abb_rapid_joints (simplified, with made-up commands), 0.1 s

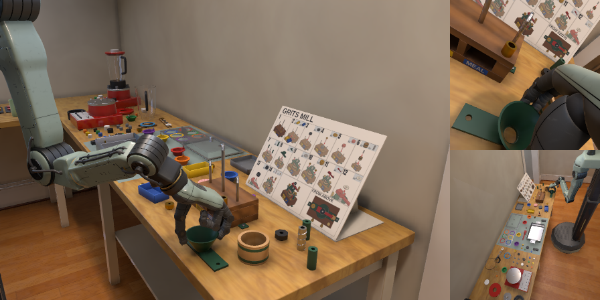R joints 63 5 106 29 -87 -48, 384 -364 827, -1 0 -100, 98 -18 -1, 71, tips 20 9 148, 31 99 150, 8 99 150, -14 51 67. Torso joints 662. Base. Camera -6 -1072 1327, 51 79 -33, 84 -54 0
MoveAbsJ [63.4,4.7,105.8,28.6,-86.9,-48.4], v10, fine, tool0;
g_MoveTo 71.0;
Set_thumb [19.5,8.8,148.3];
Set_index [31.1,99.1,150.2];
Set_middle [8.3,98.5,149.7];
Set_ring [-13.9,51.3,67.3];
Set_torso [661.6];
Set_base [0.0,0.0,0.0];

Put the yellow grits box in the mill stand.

MoveAbsJ [63.4,4.7,105.9,28.6,-86.8,-48.5], v10, fine, tool0;
g_MoveTo 56.0;
Set_thumb [20.0,15.3,148.3];
Set_index [30.6,95.1,149.7];
Set_middle [8.3,95.0,149.2];
Set_ring [-13.8,51.3,67.2];
Set_base [0.1,0.0,0.0];
